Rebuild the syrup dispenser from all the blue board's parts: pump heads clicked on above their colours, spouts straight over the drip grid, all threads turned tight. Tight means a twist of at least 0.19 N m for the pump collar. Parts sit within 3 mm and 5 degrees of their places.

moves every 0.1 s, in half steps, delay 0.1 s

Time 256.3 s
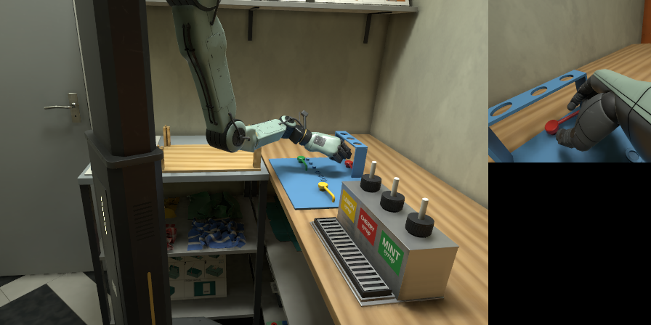C521 R598612572563564545567486427026t519524649i520587650m508552590r486548580e486570499

R514514509
hold
hold
hold
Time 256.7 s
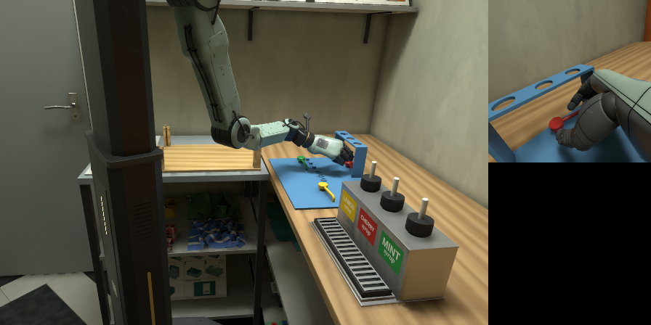C521 R601614574563564544567486427026t519524649i520587650m508552590r486548580e490568503

hold
R515512507
R526524516503500500500
R529526518
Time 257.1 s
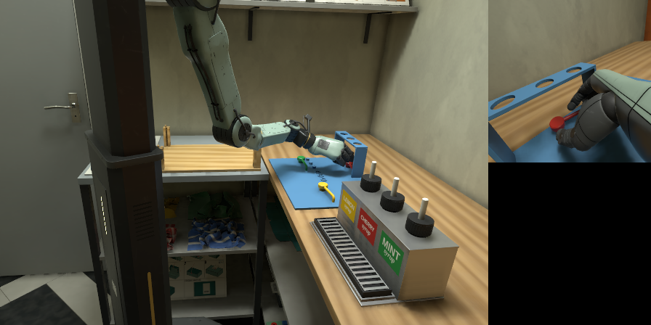C521 R603616575563564545567486427026t519524649i520587650m508552590r486548580e491568504

R526524516
R518516512
R511510509
R505506504
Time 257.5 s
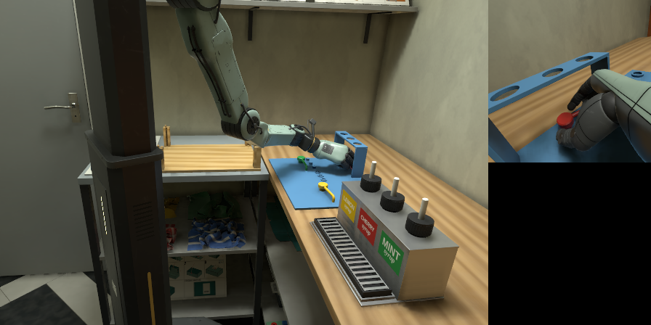C521 R608621578563563545567486427026t519524649i520587650m508552590r486548580e497564510

hold
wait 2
Rt500502500i500498500
Rt500505500i500495500
Ri500495500
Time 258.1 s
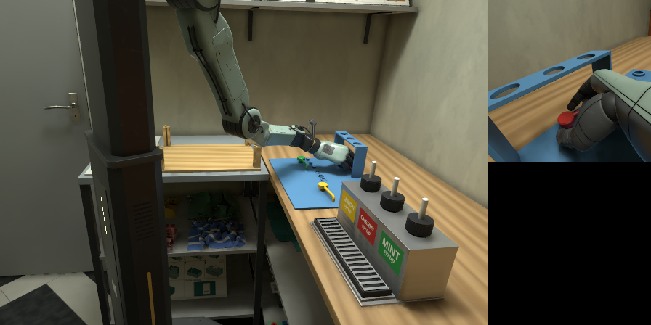C521 R608621578563563545567487427025t519525649i520587650m508552590r486548580e498563511

Rt500505500i500494500
Rt500504500i500494500
Rt500504500i501494500
Rt500499500i500498500
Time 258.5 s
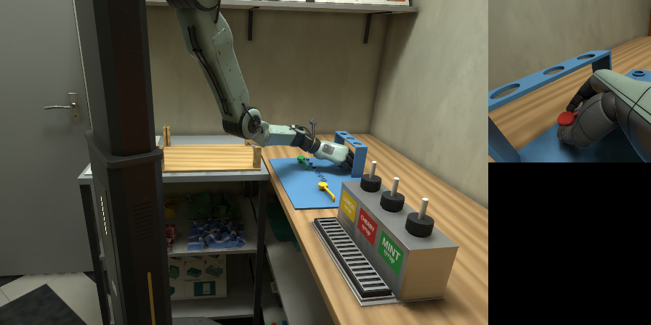C521 R608621578563563545567487427017t519530649i520581651m508552590r486548580e498563511

Rt501506499i501493498m500500499r500500499
Rt501512497i502487496m500500496r500500496
Rt502517496i503484495
R499498502i502485496m500500496r500500496
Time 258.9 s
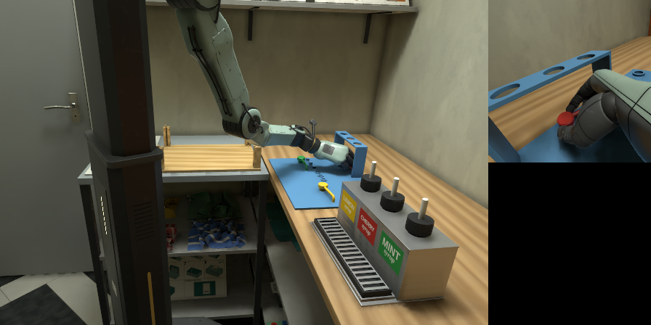C521 R608621578563563545567487427016t519531649i521578650m508553587r486549578e498563511

R491492498t502518496i502485496m500500496r500500497
R481484495500498500500m500500496r500500497
R465482486500494500500m500500496r500500497
R452482479500492500500t502517496m500500496r500501497
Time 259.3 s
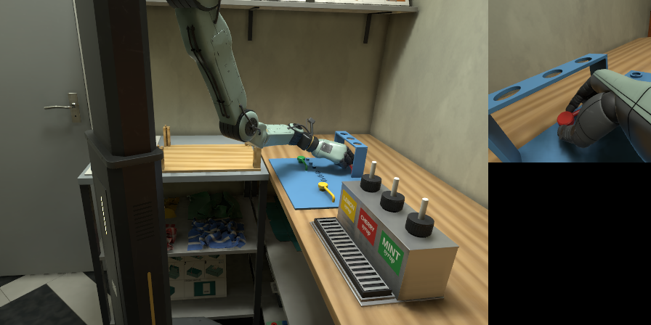C521 R605619578562564546568487427015t519532649i521578650m508553582r487549574e495565509

R449486464498490499500
R451490449500490497500m500500497r500501497
R453494438501490498500m500500497r500501497
R455496435500490500500
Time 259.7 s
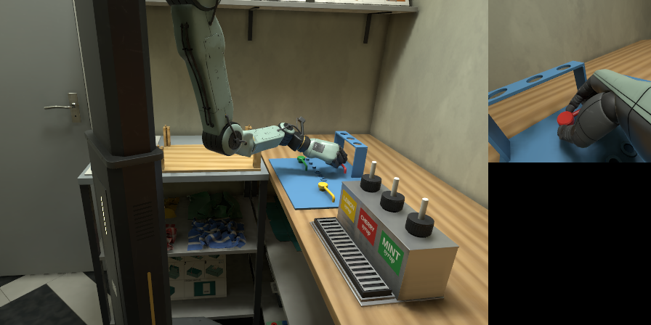C521 R594616569559564550573486433015t519532649i521579650m508553578r486550570e484571496

R461502437500492500500m500501498r500501498
R468508441501494498500
R477512453501496498500
R484514466
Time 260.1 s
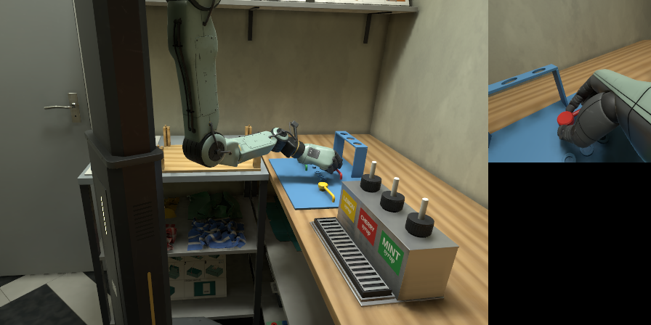C521 R585617555556564554577486437015t519532649i521579650m508554576r486551568e472574481

R492508481
hold
hold
hold
R500508500500498503500
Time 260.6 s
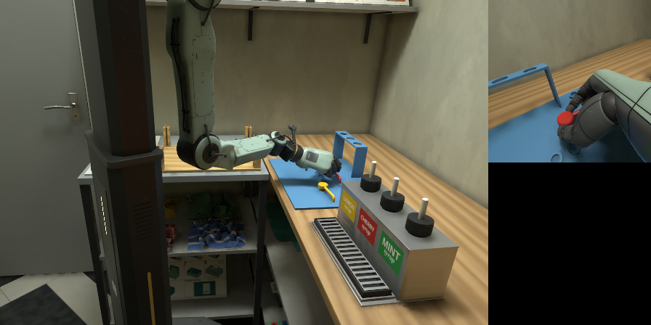C521 R584618552556563554577486437015t519532649i521579650m508554576r486551568e468575477

R501516498502498507500
R503516497
R501510498
R498506499
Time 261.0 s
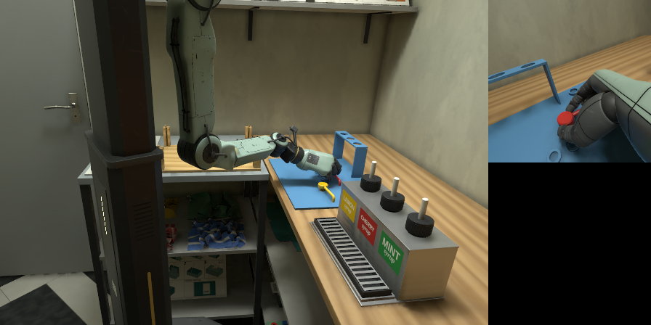C521 R584621552553564555578489438015t519532649i521579650m508554576r486551568e469575477

hold
hold
hold
hold
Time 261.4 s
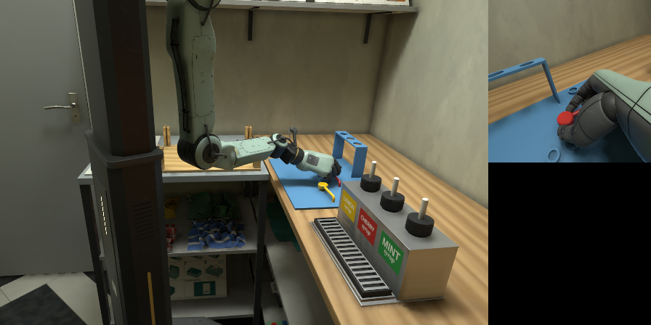C521 R584621552553564555578489438015t520532649i521579650m508554576r486551568e469575477

Rt501513497i501488497r500501500
Rt500504499i500496499
Rt500499500i500501500r500499500
Rr500499500
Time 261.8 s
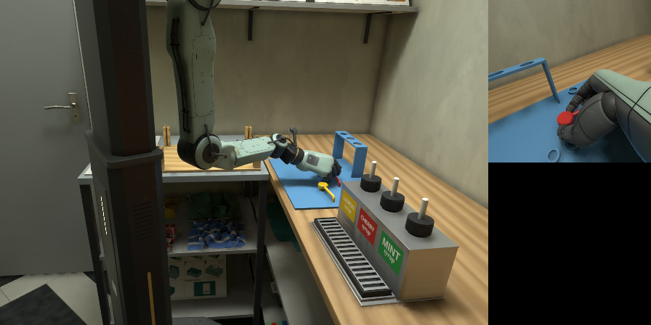C521 R584621552553564555578489438016t520531649i520579650m508554576r486552568e469575477

Rt500499500
Rt500499500i500501500
Rt500497500i500502500
Rt499493500i499507500m500499504r500499503
Rt499495500m500498508r500499506
Rt500497500m500498509r500500508
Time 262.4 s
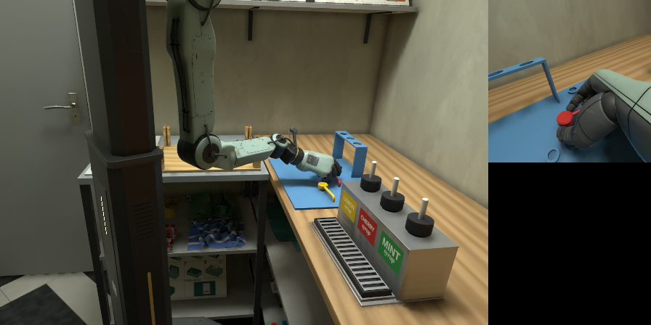C521 R584621552553564555578489438022t520527649i520583650m508554577r486550568e469575477

Ri500501500m500500507r500499507
Rm500501506r500499506
Rm500500503
Rm500500503
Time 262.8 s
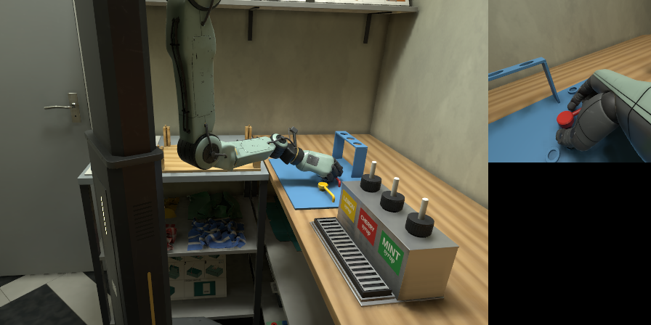C521 R584621552553564555578489438027t520524649i520588650m508552586r487549577e469575477

R502498501r500500501
R500486500
R500474500
R500474500
